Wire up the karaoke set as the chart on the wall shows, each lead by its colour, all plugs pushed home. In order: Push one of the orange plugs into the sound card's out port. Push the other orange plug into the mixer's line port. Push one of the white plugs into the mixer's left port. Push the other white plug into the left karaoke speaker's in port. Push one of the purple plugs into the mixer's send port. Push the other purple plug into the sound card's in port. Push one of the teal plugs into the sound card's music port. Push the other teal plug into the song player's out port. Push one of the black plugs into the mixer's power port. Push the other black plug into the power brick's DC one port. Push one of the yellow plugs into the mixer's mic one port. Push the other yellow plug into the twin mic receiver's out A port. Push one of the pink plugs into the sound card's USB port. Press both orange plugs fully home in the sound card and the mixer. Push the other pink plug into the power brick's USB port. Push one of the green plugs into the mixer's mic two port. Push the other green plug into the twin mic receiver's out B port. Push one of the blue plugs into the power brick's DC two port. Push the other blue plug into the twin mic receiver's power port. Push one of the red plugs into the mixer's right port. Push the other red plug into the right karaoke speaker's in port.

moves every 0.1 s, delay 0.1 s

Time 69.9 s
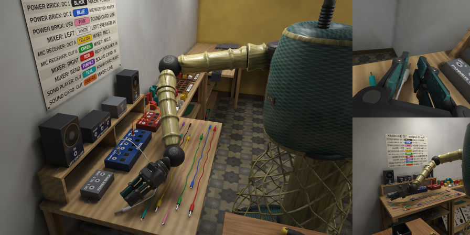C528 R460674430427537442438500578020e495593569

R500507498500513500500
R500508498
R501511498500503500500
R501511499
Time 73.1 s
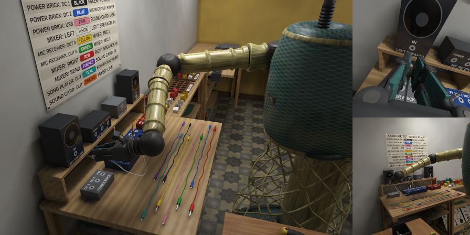C528 R431642452411537526528500596012e494587552

R496500501
hold
hold
R495500501
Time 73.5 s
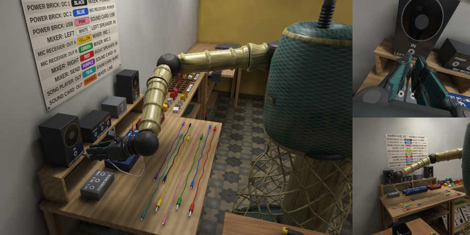C528 R426642454411537527529500596012e494587552

R490500502
R489500503
R490500503
R490500504
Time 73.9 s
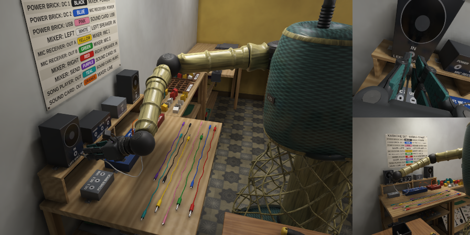C528 R422642455411537527529500596012e494587553

R490499503
R490499503
R490500503
R490500503
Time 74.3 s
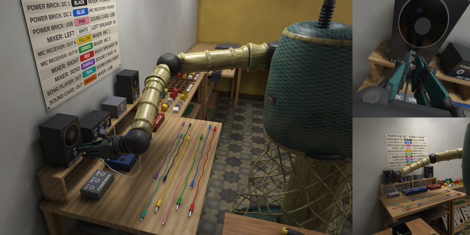C528 R418642456411537527529500596012e494586553

R489500503
R489500504
R492500503
R490500504
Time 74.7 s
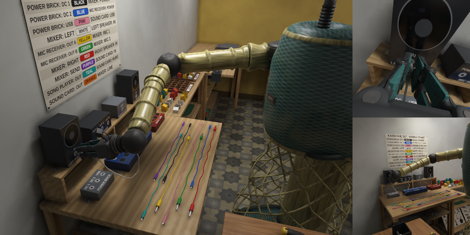C528 R416642456411538527529500596012e494586553

R489501504
R487501505
R487501505
R490501504
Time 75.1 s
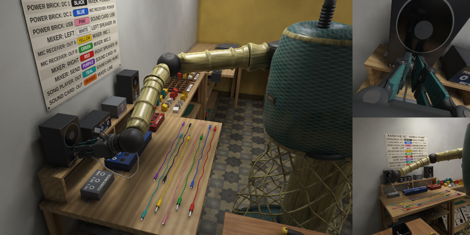C528 R413642457411538527529500596012e494586553

R491501503
hold
R491501503
hold
hold
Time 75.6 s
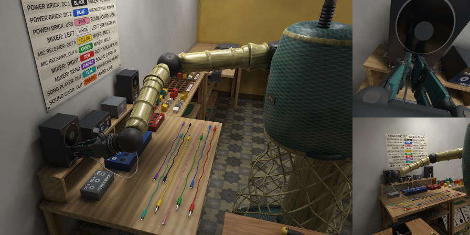C528 R413642457412538527529500596012e494586553

R497501502
R501501501
R502500500
R502500500
hold
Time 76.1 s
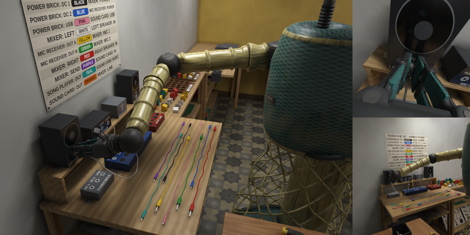C528 R413642457411537527529500596012e494586553

hold
R500500500500500500500
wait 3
R501500500500500500510
R501500500500500500508
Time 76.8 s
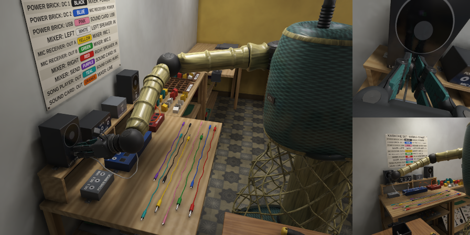C528 R413642457411537527529500596013e494586553

hold
R500499500
hold
hold
hold
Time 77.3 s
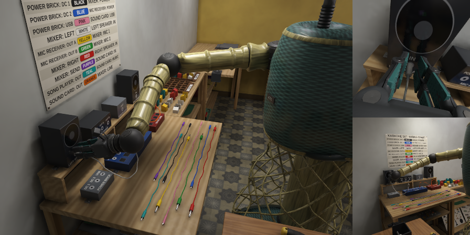C528 R413642457411537527529500596021e494586553

hold
hold
R513495496500500500513
R528490492
R541486490501499500500
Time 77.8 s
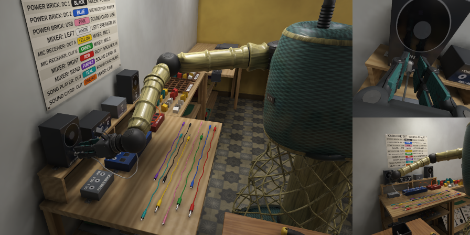C528 R417641456411537526529500596025e494586554

R547484491502495500500
R543487495504485501500
R535492501505475501500
R528495506507470501500
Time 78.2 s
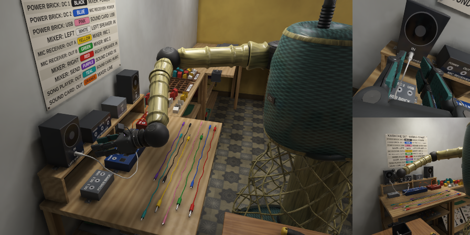C528 R433635453408535518518498598034e493581558

R525497509508468502500
R524499511510468503500
R525501515512468503500
R525502519513469504500
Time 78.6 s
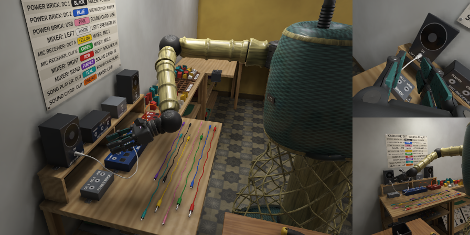C528 R445634457408532475469483593034e495571580

R525502522513469505500
R525504524514470506500
R525504527515470507500
R524505528515470508500
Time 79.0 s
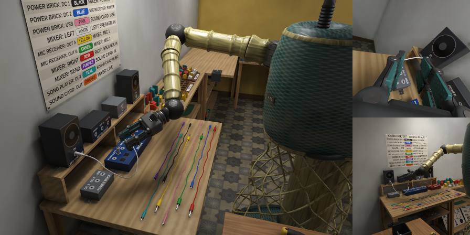C528 R454635466421532448439464571034e502560603

R523505530516470509500
R522506531517470510500
R521506532518471511500
R520507532519471511500
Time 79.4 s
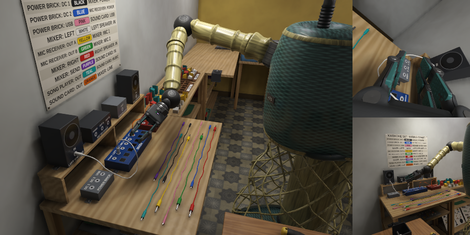C528 R465637480447538425424440524034e512552622

R520507532519470511500
R518506531520470511500
R516506531520471511500
R516506530521471510500
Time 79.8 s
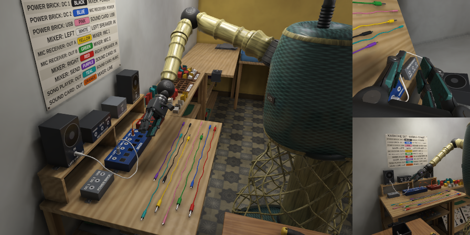C528 R473639494472553420436427474034e522543633

R516507530522471509500
R514506530522471508500e506472493
R514506530523471507500e503473489
R514506530524471506500e500471483
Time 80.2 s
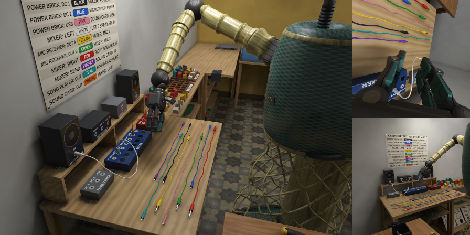C528 R479642507494573432467434432034e527532634

R513506530524471505500e497469476
R512506530524471503500e495470471
R513505530524471501500e493471467
R513505531525471500500e491472463
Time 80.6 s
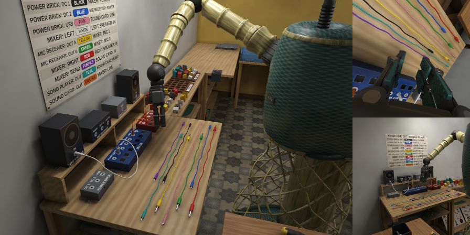C528 R484644518509590457501457410034e526520626

R513504532525472499500e490473459
R514505533526472497500e489476456
R514504534526472495500
R514505536526474492500
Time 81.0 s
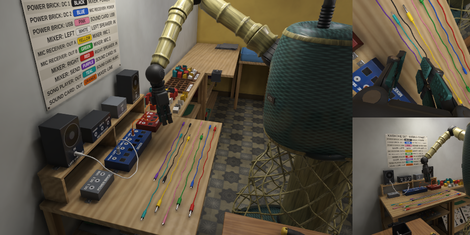C528 R490647533520598502544493410034e523510611

R515505537526475491500
R517505539525475489500e485494452
R518504540525476487500e484500454
R519505542525478485500e483506454
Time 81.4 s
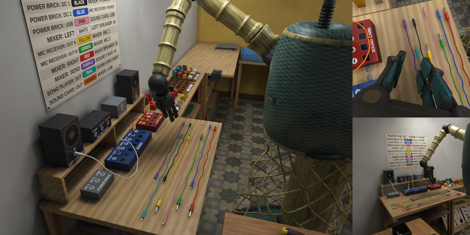C528 R497649550524586544574513434034e518505592

R520507542524480484500e483511455
R521508542523482482500e481518458
R521510543523484482500e479525461
R521515544520486483500e479531468
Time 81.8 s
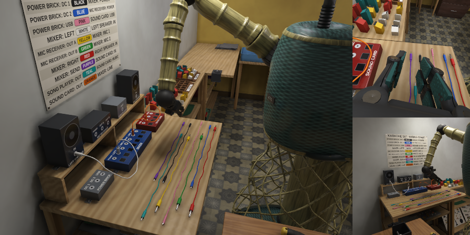C528 R505652568525560576592511462034e512509574

R521520543517489485500e480535476
R519525537511493490500e483535487
R515530529505497496500e486533497
R510529518502499499500e489528499
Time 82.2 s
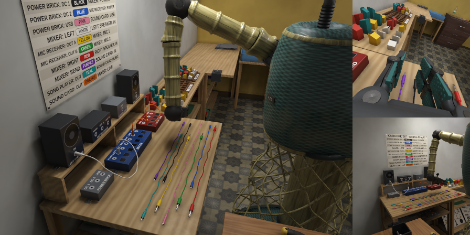C528 R513662585522538590597500476034e504522565

R505525509e491524499
R502514502
R501504500
hold
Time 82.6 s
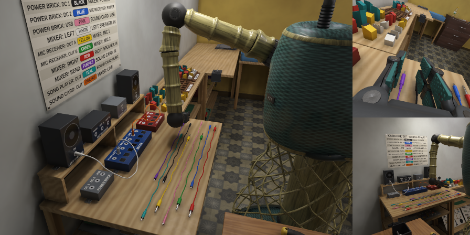C528 R515671588522537590597500476034e500532565

hold
R498505500500500500484
R496510500500501500500
R496514501500502500500
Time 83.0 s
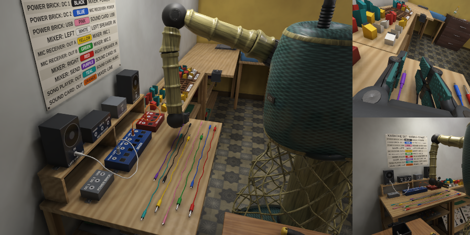C528 R514672588522537590597500476022e500533564

R497516501e495516503
R498515500
R499512500
R500510499
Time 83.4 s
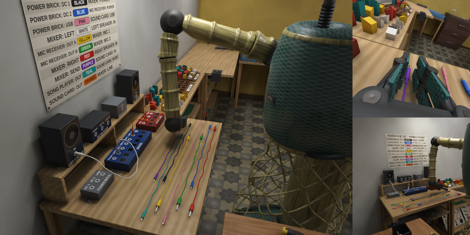C528 R513678589524537590597500474018e498539565

R500507499
R500504500
hold
hold
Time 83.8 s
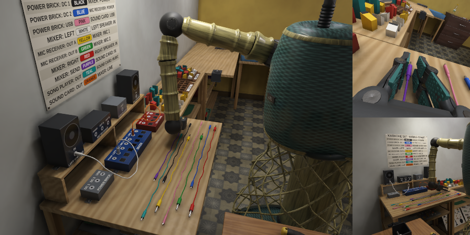C528 R513681589524537590597501474017e497542563

R501501500499500500491
R501501500499500500491
R501501500500500499491
R501501500500500499495
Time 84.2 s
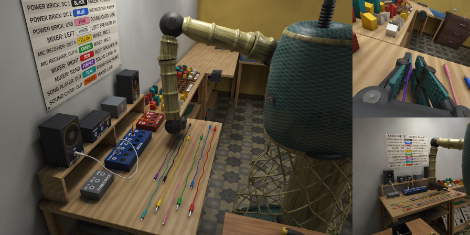C528 R513681589524538590597500474010e497542564

R501501500500500500495
R501501500499501500495
hold
hold
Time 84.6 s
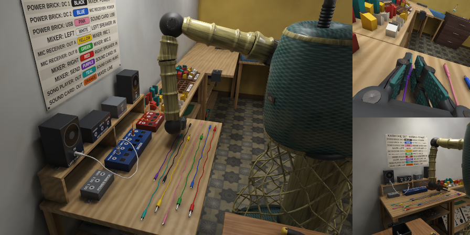C528 R513681589524537590597500474009e497542563

R500488499500500501500e504488503
R498474497499500503500e509471506
R492462492496501511500e515454509
R487458487494502518500e520445511
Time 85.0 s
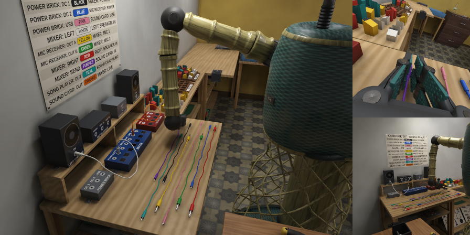C528 R512674588523540589596504474009e499537565

R482462482491504524500e525443514
R478469479488506528500e527449517
R475474476486509530500e527455520
R473478474484510530500e526462523
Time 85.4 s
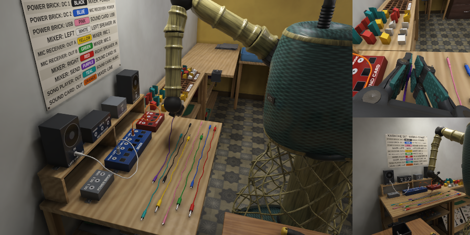C528 R504658580510559580587534464009e509513571

R472483473483512528500e524470526
R471486472481513527500e522477528
R470489472480515526500e519483529
R471491473479517525500e516489530
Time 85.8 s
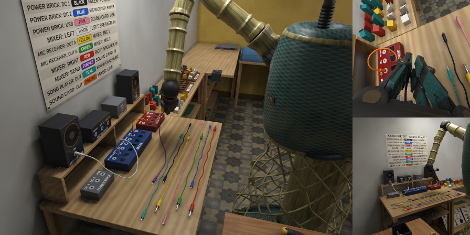C528 R493652569496577563564551442009e519500581

R471494473478518523500e513496531
R469495474478519522500e511501531
R468497476477521521500e508506532
R468498479477522519500e506510533
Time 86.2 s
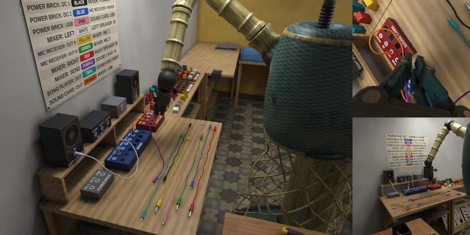C528 R479648556479591537521541411009e524497593

R469499483477523517500e505515534
R469502488477523515500e503520534
R469509495482519511500e497523527
R471516500488513507500e491525516
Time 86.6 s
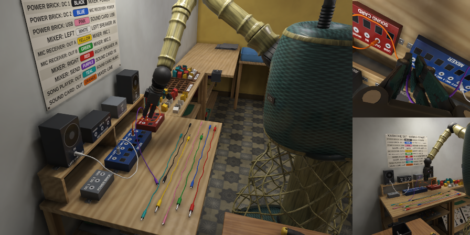C528 R465648549466593515483510402009e526503607

R477521502494507504500e489522507
R486521503e489519501
R494514502
hold
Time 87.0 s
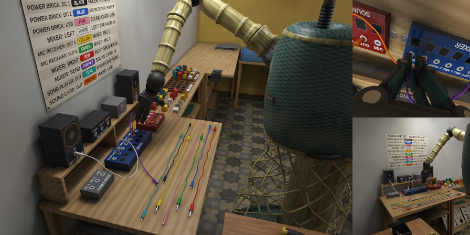C528 R457655550464593511474501403009e522512610

hold
hold
hold
hold
R499505501
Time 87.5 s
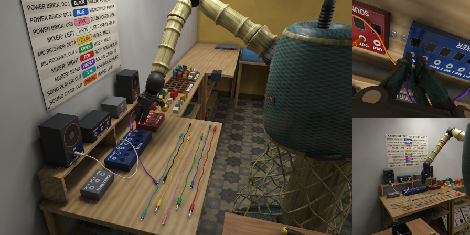C528 R457656550463592511474502403009e521513610

R497509501
R496513501
R497514501499500500500
R499513501
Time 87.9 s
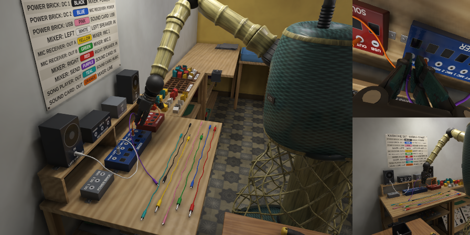C528 R456659550464592511474502403009e519515609

R500511501
R500507500
R500505499
R500503499
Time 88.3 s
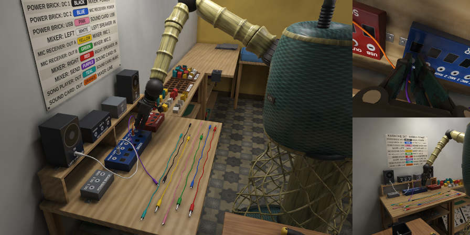C528 R455665551464593511474501403009e517519609

R501503499
R501503500
R500504500
hold
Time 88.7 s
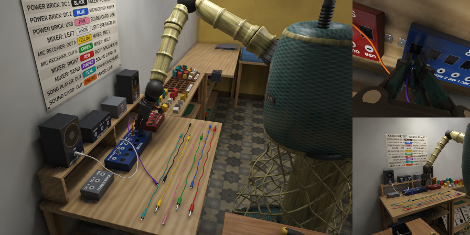C528 R455666551463593510474501403009e517520609

hold
hold
R500504500
R500507500
R500508500
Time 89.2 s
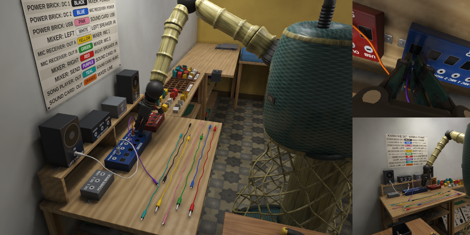C528 R455667551463592511474501403009e516520609

R500507500
R500509500500500499500
R500510500
R500511500
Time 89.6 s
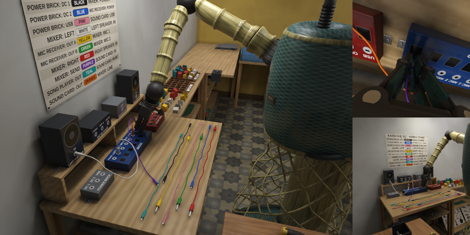C528 R455668550462592511474501403009e515521608

R500509500
R500510500
hold
hold
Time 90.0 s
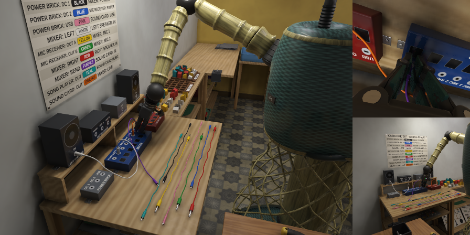C528 R455669550462592511474501403009e515522608

R500504500
R500499500
R500498500
hold
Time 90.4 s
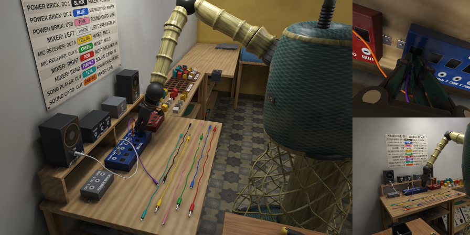C528 R455669550463592511474501403009e515521608

hold
R500499500500500500512
hold
R501499500
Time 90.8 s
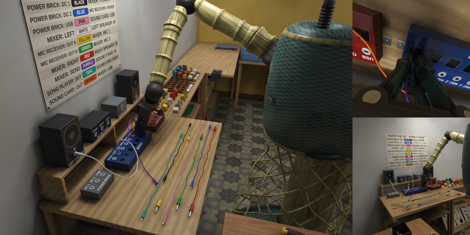C528 R455669551464593510474501403014e515521608

hold
hold
hold
R505488498501500500513
